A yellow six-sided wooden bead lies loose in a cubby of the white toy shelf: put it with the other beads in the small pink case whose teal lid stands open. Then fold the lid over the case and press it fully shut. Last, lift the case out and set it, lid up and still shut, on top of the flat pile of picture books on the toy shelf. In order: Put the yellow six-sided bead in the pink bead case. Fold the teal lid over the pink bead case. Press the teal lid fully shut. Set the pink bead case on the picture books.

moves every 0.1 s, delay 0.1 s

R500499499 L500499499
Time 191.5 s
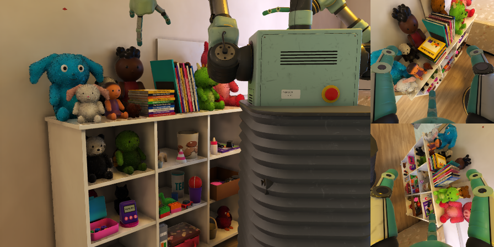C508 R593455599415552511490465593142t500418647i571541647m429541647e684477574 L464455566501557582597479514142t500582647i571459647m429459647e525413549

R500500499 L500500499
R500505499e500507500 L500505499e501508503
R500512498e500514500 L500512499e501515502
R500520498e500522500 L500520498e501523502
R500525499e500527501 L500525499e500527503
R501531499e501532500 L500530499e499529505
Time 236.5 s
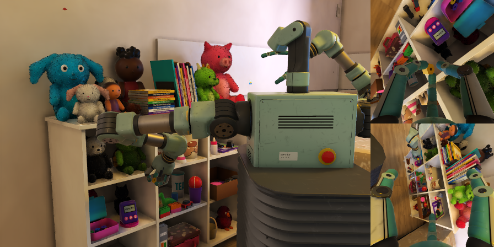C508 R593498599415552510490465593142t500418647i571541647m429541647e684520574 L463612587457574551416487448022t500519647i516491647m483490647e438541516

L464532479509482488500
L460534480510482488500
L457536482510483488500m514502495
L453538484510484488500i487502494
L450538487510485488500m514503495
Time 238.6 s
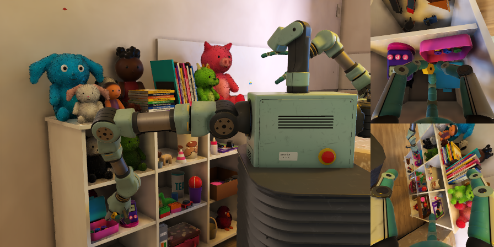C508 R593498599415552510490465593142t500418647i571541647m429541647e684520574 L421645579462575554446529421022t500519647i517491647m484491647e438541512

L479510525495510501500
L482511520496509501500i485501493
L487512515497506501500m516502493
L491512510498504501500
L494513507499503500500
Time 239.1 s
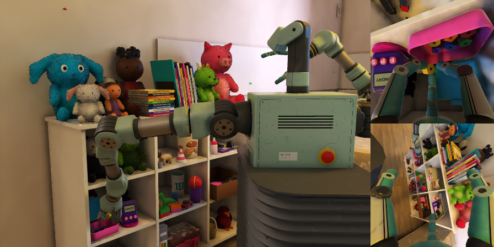C508 R593498599415552510490465593142t500418647i571541647m429541647e684520574 L413651588468578554436524427022t500519647i517491646m484491646e439549515

L495512505499502500500i484502494m516502494
hold
L499503502
hold
Li483502493
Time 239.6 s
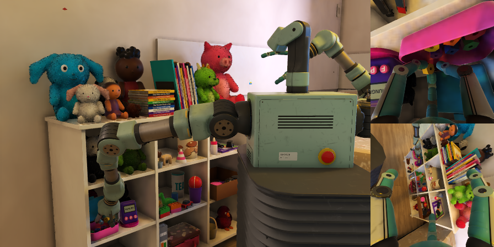C508 R593498599415552510490465593142t500418647i571541647m429541647e684520574 L411655590469579553434523428022t500519647i517491647m484491647e440552517

hold
Lt500504500i487499494m512499494
Lt500505500i488498494m510498494
Li489498494m509498494
Lt500502500i490499495m509499495
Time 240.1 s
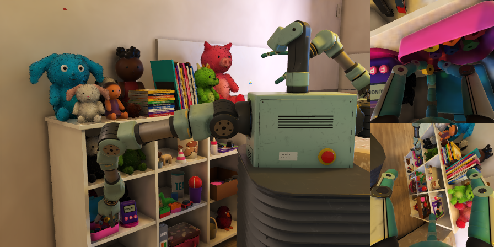C508 R593498599415552510490465593142t500418647i571541647m429541647e684520574 L411655590469579553434523428027t500523647i517489645m483488645e440552517

L501497498i491499496m509500496
L502492496501498500500i492499497m508500497
L503486494502496500500t500505500i496497497m504498498
L504482492503495500500t500513500i505493498m494494499
L503483492504495500500t500520500i516488499m484489500
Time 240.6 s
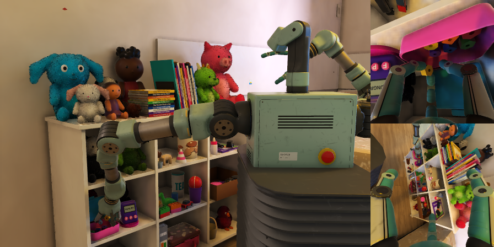C508 R593498599415552510490465593142t500418647i571541647m429541647e684520574 L412652589467578554437524426035t500529647i518485644m481485644e439549516

L502486493504495501500t500524500i526483500m473484500
L500489495504495501500t500524500i530487502m471487502
L499492497504495502500i521494502m480493501
L498493497504495502500m490498501
L499493497504495502500
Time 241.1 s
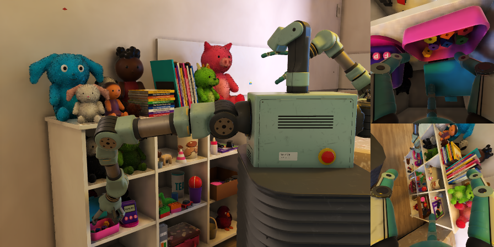C508 R593498599415552510490465593142t500418647i571541647m429541647e684520574 L412648587462574555442528423102t500560647i551470646m449470646e439546514

L499493497504495501500
L498493497504495501500
L498494497504495501500
L498493497504495502500
L498493497504495502500
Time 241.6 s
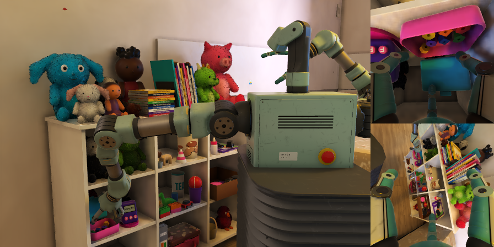C508 R593498599415552510490465593142t500418647i571541647m429541647e684520574 L411645586456570556448531421104t500560647i552470646m448470647e439545513

L498493497504495502500
L498494498504495501500
L498494498504495501500
L498493497504495502500
L499493497504495502500
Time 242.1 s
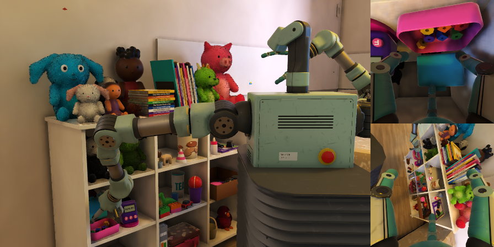C508 R593498599415552510490465593142t500418647i571541647m429541647e684520574 L410643585451566557453535419104t500560647i552470646m448470647e439545513

L499493497504495502500
L498493497504495501500
L498494497504495502500
L498493497504495502500
L499494498504495502500
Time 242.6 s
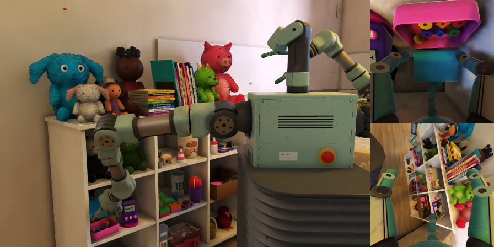C508 R593498599415552510490465593142t500418647i571541647m429541647e684520574 L408641584445561557458538418104t500560647i552470646m448470647e438545513

hold
hold
L500498499
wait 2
L495497503502500502500
L490496508504500504500
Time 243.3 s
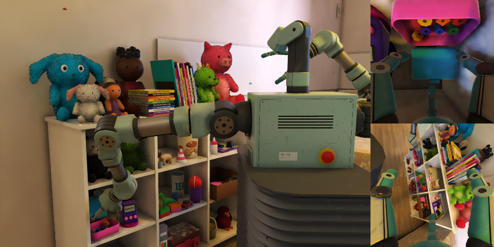C508 R593498599415552510490465593142t500418647i571541647m429541647e684520574 L408640584442559557460540417104t500560647i552470646m448470647e439546513

L485497514505500505500
L483499516504499504500
L483501516
L485502514500500500500
L489503511499500499500e503507508
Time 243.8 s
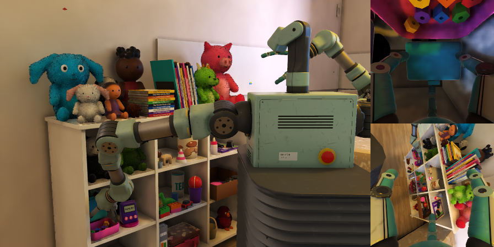C508 R593498599415552510490465593142t500418647i571541647m429541647e684520574 L401640591439553559459542419104t500560647i552470646m448470647e440551515

L494504506498500498500t500494500i496503500m503502500
L498505503498500498500t500493500i495503500m504503500
L499505500498500498500i495503500m504503500
Lt500498500m504503500
hold
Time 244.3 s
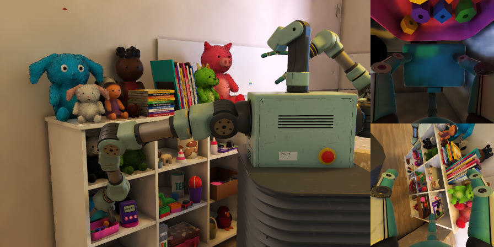C508 R593498599415552510490465593142t500418647i571541647m429541647e684520574 L399643592441557557460541418093t500554647i547473646m452472647e440553517

Lt500499500m501500500
Lt500501500i497502500m503502500
Lt500498500i492505500m508504500
Lt500494499i488507499m513507499
Lt500493499i488506499m513507499
Lt500492500i490505499m514508499
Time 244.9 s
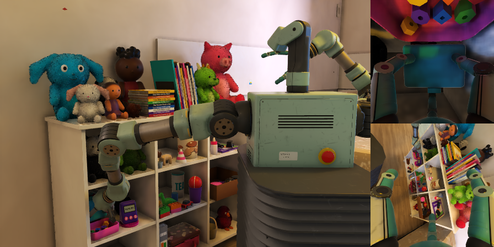C508 R593498599415552510490465593142t500418647i571541647m429541647e684520574 L399642592441557557460541418082t500550646i539479646m454474646e440552517

Lt500496500i495501500m511506499
Lt500500501i500499501m508504500
L502501499502500502500t500502500i502498501m506503500
L503501497505500504500t500503500i502497501
L505501496507500507500t500503500i503497501m505503500
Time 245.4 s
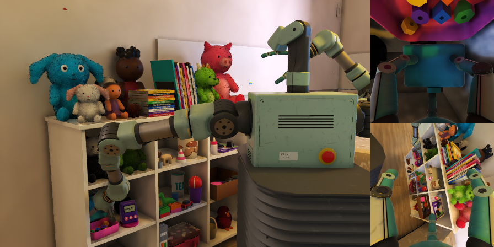C508 R593498599415552510490465593142t500418647i571541647m429541647e684520574 L399642592440555558459541419081t500549646i538480646m454473647e440553517

L506501495508500508500
L506501495508500508500m504503500
L506501494508500508500t500501500i501498500
L506501494508500507500t500502500i506495500m501501500
L506501495508500507500m502501500
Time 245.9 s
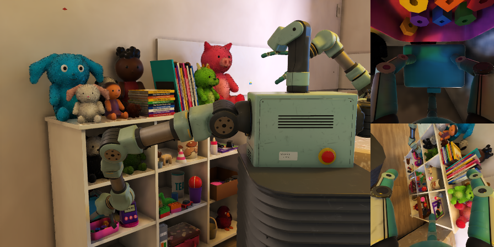C508 R593498599415552510490465593142t500418647i571541647m429541647e684520574 L401643590434541564454545424086t500551647i541476647m453473647e442558516

L506501495508500508500i504497500
L506501495508500508500
L506501494508500508500m503502500
L505502495508500508500m504502500
L505502495508500508500
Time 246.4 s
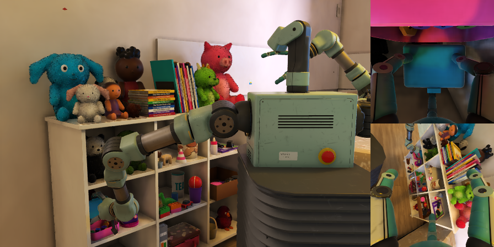C508 R593498599415552510490465593142t500418647i571541647m429541647e684520574 L403643588431525568448548429090t500553647i545473647m453473647e444566515

L505502495508500508500m504502500
L505502495508500508500m505503500
L505503495507500508500
L505503495507500508500m505504500
L505503495507500507500m506504500
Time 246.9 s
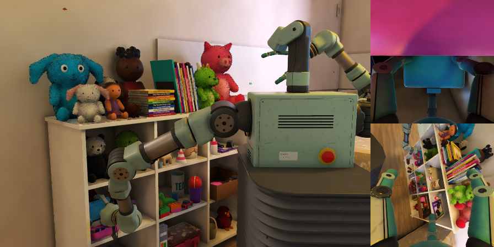C508 R593498599415552510490465593142t500418647i571541647m429541647e684520574 L404644587429509570443549434090t500553647i545473647m453473647e448575515

L505503495507500507500
L504503496507500506500
Lm507504499
hold
hold
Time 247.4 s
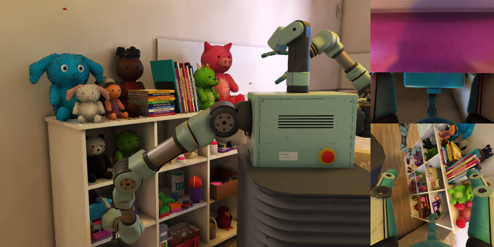C508 R593498599415552510490465593142t500418647i571541647m429541647e684520574 L406645586429498570439550439090t500553647i545473647m454473646e452582515

Lm507505500
L501500499
L502500498497500497500
L503499496494500494500
L504498495491500491500m508505500e484472500
L506497494489500489500m506504500
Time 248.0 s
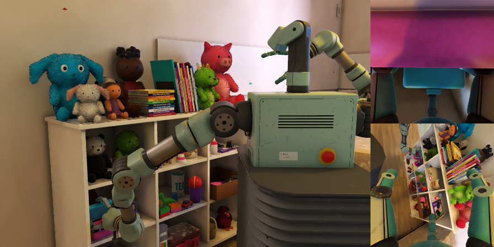C508 R593498599415552510490465593142t500418647i571541647m429541647e684520574 L407645585429506570441550436086t500553647i545473647m458476646e449578514

L507495493488500488500m501500501
L508494492487500487500m497498501
L508495492487500487500m496497500
L508495492488500488500m496497500
L509496491488500488500
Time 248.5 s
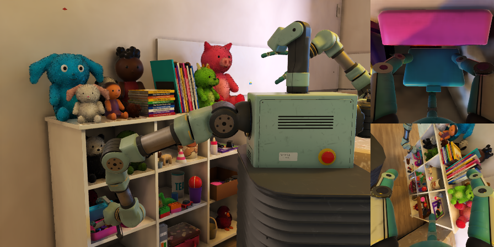C508 R593498599415552510490465593142t500418647i571541647m429541647e684520574 L410645582432532566451547427088t500553647i545473647m456475647e442562513

L510496490488500488500
L511497489487500487500
L512498488487500487500
L513501487488500487500
L514504486488500488500
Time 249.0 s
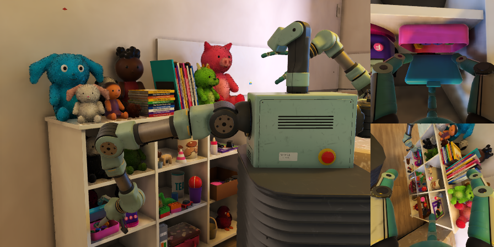C508 R593498599415552510490465593142t500418647i571541647m429541647e684520574 L415645577440555558459541418089t500553647i545473647m455473647e439550512

L516509485488500488500
L517514484488500488500
L516519485491500490500
L513522487493500493500
L509521491496500496500
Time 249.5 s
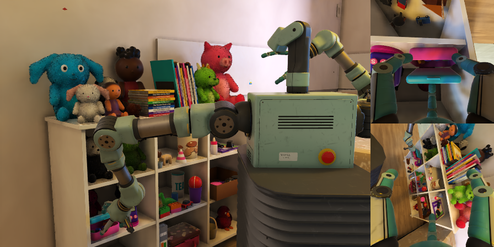C508 R593498599415552510490465593142t500418647i571541647m429541647e684520574 L422652570450572548466534413089t500553647i545473647m455473647e439547512

L505518494
L503513497
L501509498
hold
Lm502501500
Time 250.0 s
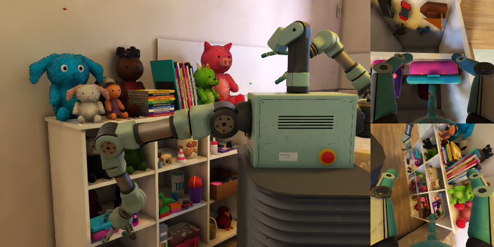C508 R593498599415552510490465593142t500418647i571541647m429541647e684520574 L423658569451574547466534412091t500553647i545473647m452472647e439552512

Lm503502500
Lm503503500
Lm504503500
Lt500505500i505498500m500501500
L501494499t500513500i512494500m491496501
L501489500499500499500t500518500i518490500m481490500
L499485501499500499500t500522500i521488499m474486498
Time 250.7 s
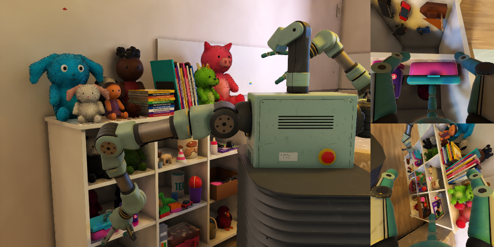C508 R593498599415552510490465593142t500418647i571541647m429541647e684520574 L423657569452574547466533412114t500565647i556468647m443468647e439551512

L498487502498500498500t500514501m484491499
L497492502498500498500t500508500m495496499
L497495503498499497500t500505499i502499500m502500501
L496497504497499497500t500502499
L495497504497499497500
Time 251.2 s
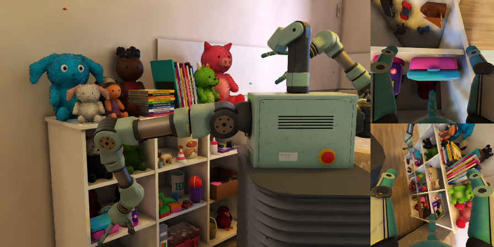C508 R593498599415552510490465593142t500418647i571541647m429541647e684520574 L422655570454577544468532411142t500582647i571459646m429459646e439547512

L497498503
hold
Lt500501500
L500498500
hold
L499498500
L496499504497499497500
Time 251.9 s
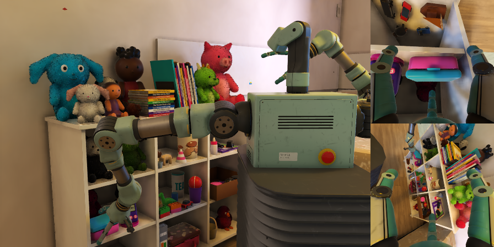C508 R593498599415552510490465593142t500418647i571541647m429541647e684520574 L421654571455579542469530410142t500582646i571459646m429459647e439547512

L491499508494499495500
L487499513492498492500
L485500515492498491500
L485500516492498491500
L486500516493498492500
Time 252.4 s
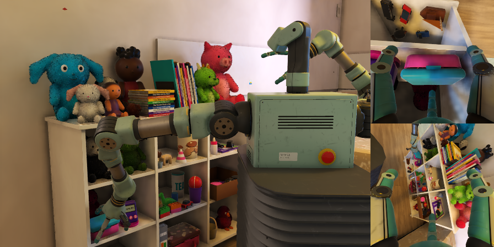C508 R593498599415552510490465593142t500418647i571541647m429541647e684520574 L416655576463587533474524407142t500582646i571459646m429459647e439547514

L489503512494499493500
L494506507496500495500
L499506501497501496500
L504502497497501497500
L506500494497501497500
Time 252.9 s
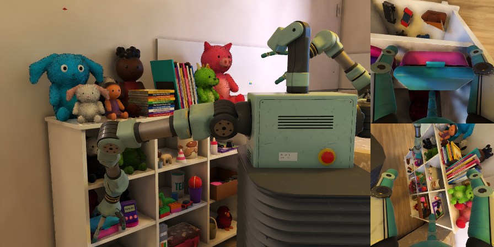C508 R593498599415552510490465593142t500418647i571541647m429541647e684520574 L413658579470592527476520405142t500582646i571459646m428458646e440551517

L507499492496501497500m501501500
L507499491497502496500
L508498491497502496500
L509498490497502497500
L509498490497502498500m501501501
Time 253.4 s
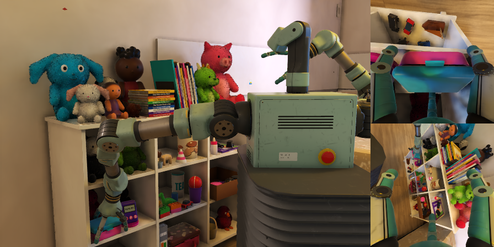C508 R593498599415552510490465593142t500418647i571541647m429541647e684520574 L416658575476594523475517405142t500582646i571459646m429459646e439549516

hold
L503498496499501499500
hold
hold
hold
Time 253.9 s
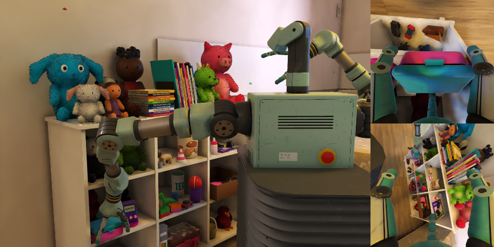C508 R593498599415552510490465593142t500418647i571541647m429541647e684520574 L418658574477595521474515405142t500582646i571459646m429459647e439548516

L499499500m501500500
L498500500
L498501500
L498500500
Lm499500500
hold
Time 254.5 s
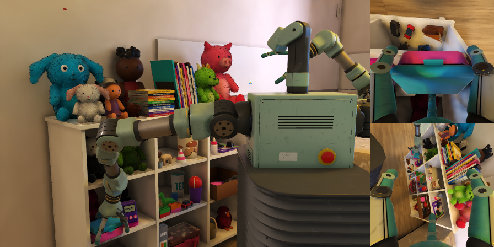C508 R593498599415552510490465593142t500418647i571541647m429541647e684520574 L417659574477595521474515405142t500582646i571459646m430459647e439549516

hold
Lt500495500i496502500m504502500
Lt500487500i489506500m511506500
Lt500488500i489506500
Lt500498502i494503503m505503503
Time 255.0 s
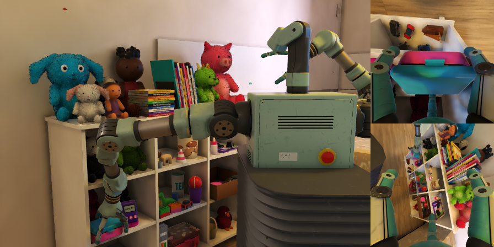C508 R593498599415552510490465593142t500418647i571541647m429541647e684520574 L417659574477595521474515405134t500573646i567464646m433462645e439549516

Lt500493504i482507506m518509507
Lt500483505i469514506m532517507
Lt500480503i466515504m536518505
Li466511503m536517504
Li474508502m533517503
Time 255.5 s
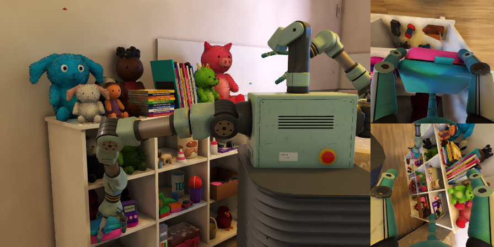C508 R593498599415552510490465593142t500418647i571541647m429541647e684520574 L417658574478595522474516405118t500567650i556467650m441464649e439548516

Lt500484501i479510501m526518502
Li480511501m525519502
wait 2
L501498498i480512502m524520503
L502495499
L503492500
L502490501t499484502i482509501m523520502
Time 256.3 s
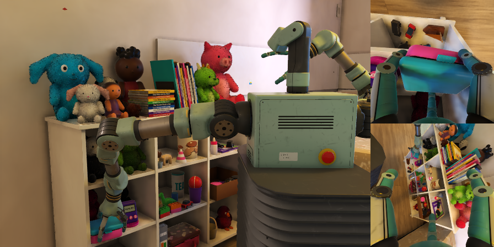C508 R593498599415552510490465593142t500418647i571541647m429541647e684520574 L418657575478595521474516405114t500567650i554470651m443466650e439548516

L502489501
L502488501i485508500m518519501
L502490501
Lt499483501i487508500
hold
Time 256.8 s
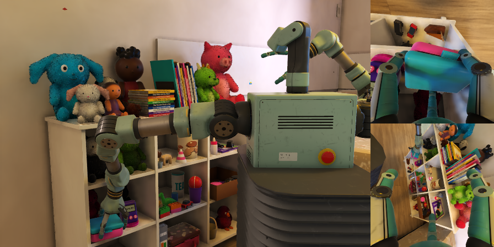C508 R593498599415552510490465593142t500418647i571541647m429541647e684520574 L419654575478595521474515405110t500567650i551472651m444469650e439546515

Lt499483501i489507500m518518501
Lt499483502m518519501
hold
L504496498t499482502m518519501
L507495497t499482502i490507501m518519501
L510494497t499482502m518520501
L510494497t499482501i492505500
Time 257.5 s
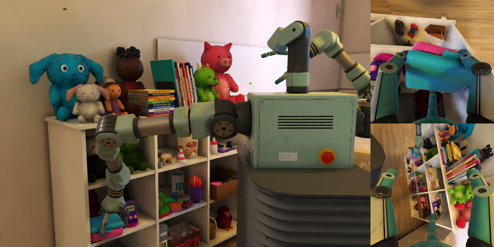C508 R593498599415552510490465593142t500418647i571541647m429541647e684520574 L421653575477595521474515405108t500566650i550474652m444470651e439545515

L508495498t499482501
Lt498482501i493504500m519521500
Lt498482501
Lt498482501i494504500
Lt498481501m518522500
L502498499t498481501i495504500
L508497493t498481501
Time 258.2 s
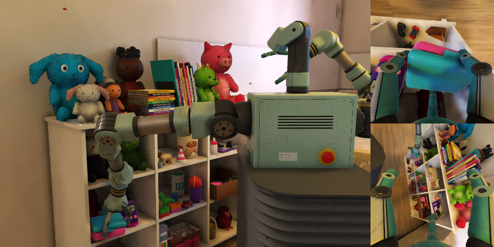C508 R593498599415552510490465593142t500418647i571541647m429541647e684520574 L423652575477595521474515405108t500566650i550474652m444470651e438544514

L516496485500501500500t498481501
L524495475t498480501i496503500m518523500
L530494469500502500500t498480501
L533494466500502500500t498480502
L534493466500503500500t498480502i497503500
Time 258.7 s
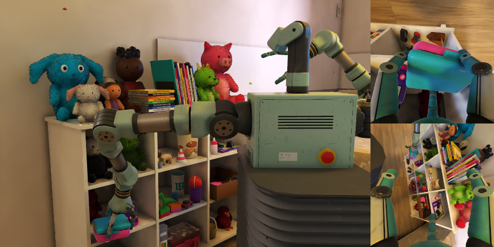C508 R593498599415552510490465593142t500418647i571541647m429541647e684520574 L431651566478595522472515405108t500566650i550474651m444470651e438538511

L535492470500503500500t498479501m519524500
L538489474500504500500t498479501
L542483487500507500500t498479501i498503500
L545476500500509500500t498480501
L546470516500512500500t498480501
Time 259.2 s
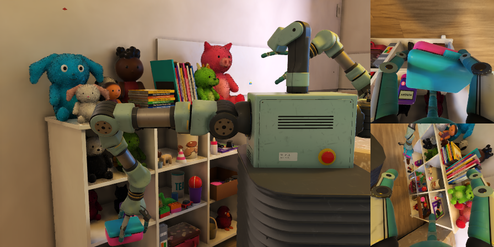C508 R593498599415552510490465593142t500418647i571541647m429541647e684520574 L447647556479595523466515407108t500566650i550474651m444470651e437533509

L546467525500512500500t498480501
L545466531500513501500t498480502
L544465532499513501500t497479502i498502500
L543464532499513501500t497479502
L543461531500513500500t497479501
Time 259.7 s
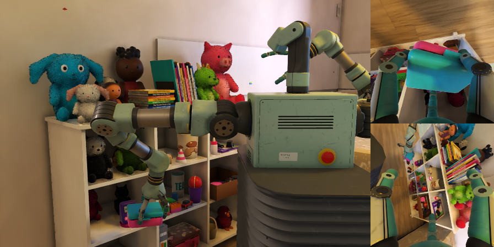C508 R593498599415552510490465593142t500418647i571541647m429541647e684520574 L467633568483595526449514415108t500566650i551474651m444470651e438536512

L541458528500513500500t497480501
L538454525500512500500t497480501i499502500
L535451522500512501500t497480501
L532448520500511501500t497480501
L529445517500511501500t497480502e506507525
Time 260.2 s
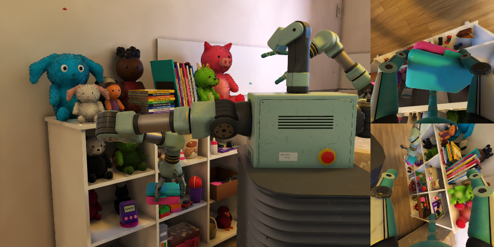C508 R593498599415552510490465593142t500418647i571541647m429541647e684520574 L484615580488595528434514426108t500566650i551475651m444470651e439543519

L526443515500510501500t497480502
L524445512500509501500t497480502
L521451510500508500500t497479501
L516462508500506500500t497479501
L512472506500504500500t497479501
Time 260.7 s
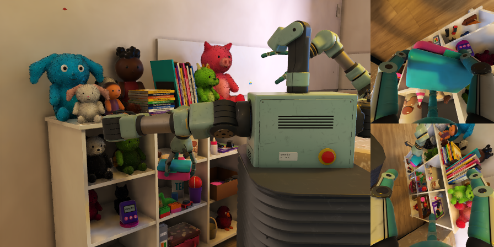C508 R593498599415552510490465593142t500418647i571541647m429541647e684520574 L494592586491595530424513436108t500566650i551475651m444470651e442543530

L507484503t497480502
L504492501500501500500t497480502
L501497499t497480502
Lt497479501
Lt497479501
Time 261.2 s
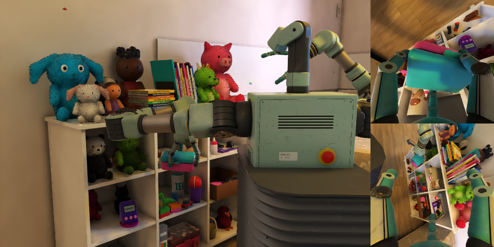C508 R593498599415552510490465593142t500418647i571541647m429541647e684520574 L496587587492595530422513438108t500566650i551475651m444470651e443543533

Lt497479501
R501497499 L500496499t497480501
R501494499e499496501 L500493499t497480502e501496502
R501489499e499492501 L501489500t497480502e501491502
R501485498e500487500 L501485500t497480502e501486502
R501481498e500483500 L501481499t498479501e501482502
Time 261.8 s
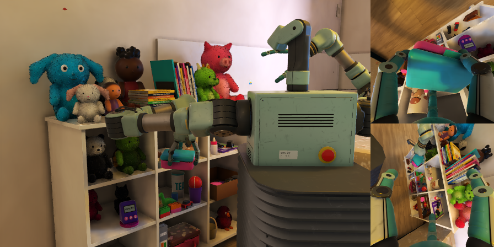C508 R593495599415552510490465593142t500418647i571541647m429541647e684517574 L496584587492595530423513438108t500566650i551475651m444471651e443540533

R501478499e500479500 L500476499t497479501e501480502
R501472499e499475501 L500472499t497479501e501477502
R501469499e499471501 L501468499t497480501e501474503
R501466499e499469500 L501466499t497480502e501471503
R501469499e499472500 L501468499t498480502e501472503
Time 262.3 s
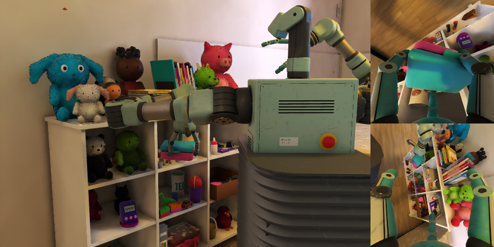C508 R593483599415552510490465593142t500418647i571541647m429541647e684506574 L496573587492595530423513438108t500566650i551475651m444470651e443530533

R501473499e499476501 L501473499t498479502e501476502
R501475499e499477501 L501473499t498478501m519523500e501476502
R501473499e500475501 L501473499t498479501e501476502
R501472498e500473500 L500470499t498479501e501473501
R501471498e500473500 L500471499t498480501e501473501
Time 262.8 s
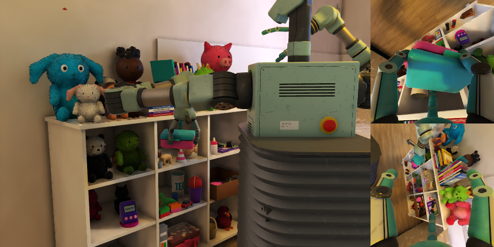C508 R593472599415552510490465593142t500418647i571541647m429541647e684494574 L496561587492595530423513438108t500566650i551475651m444470651e443518533

R501471498e500473500 L500470499t498480501e501473502
R501473499e499475501 L501472499t498480501e501475502
R501472499e499474501 L501471499t498479502e501474502
R501471499e499473501 L501471499t498479502e501473502
R501471498e500473500 L501471499t498479502e501473502
